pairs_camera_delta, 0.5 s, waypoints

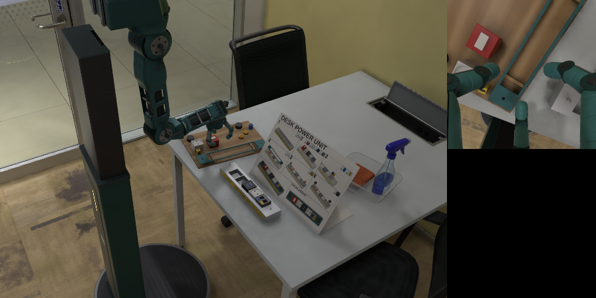R -22 -53 2009, 14 62 77, 45 66 -60, 62, tips 0 -39 152, 34 20 153, -34 20 153. Base. Camera 1323, 2 -78 -62

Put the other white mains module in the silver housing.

position x=-89 y=-30 z=+46 rotation rx=-8.8 ry=-3.8 rz=+7.8 grip=-1 thumb thumb_x=+0 thumb_y=+0 thumb_z=+0 index index_x=+0 index_y=+0 index_z=+0 middle middle_x=+0 middle_y=+0 middle_z=+0 | base forward=+0 left=+0 turn_left=+0.0
